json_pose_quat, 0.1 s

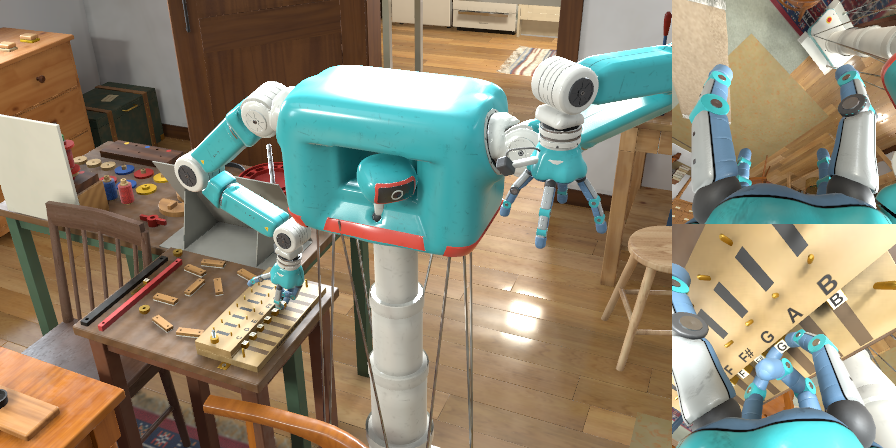R 8 -305 33, 0 -21 -98, -2 98 -21, 67, tips 0 -97 106, 11 0 123, 0 -17 79, -11 0 123. L 269 379 559, 0 0 -100, 1 -100 0, 126, tips 0 73 123, 73 0 123, 0 -73 123, -73 0 123. Base. Camera 1318 573 1162, -76 -41 -50, -45 89 -6
{"right": {"position": [0.008, -0.305, 0.033], "rotation": [0.001, -0.010, 0.994, -0.105], "gripper": 0.067, "thumb": [0.000, -0.097, 0.106], "index": [0.011, 0.000, 0.123], "middle": [0.000, -0.017, 0.079], "ring": [-0.011, 0.000, 0.123]}, "left": {"position": [0.269, 0.379, 0.559], "rotation": [0.002, -1.000, -0.003, -0.002], "gripper": 0.126, "thumb": [0.000, 0.073, 0.123], "index": [0.073, 0.000, 0.123], "middle": [0.000, -0.073, 0.123], "ring": [-0.073, 0.000, 0.123]}, "base": [0.000, 0.000, 0.000]}

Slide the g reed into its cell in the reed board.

{"right": {"position": [0.008, -0.309, 0.034], "thumb": [0.000, -0.098, 0.105], "index": [-0.004, 0.000, 0.114], "ring": [0.004, 0.000, 0.115]}}
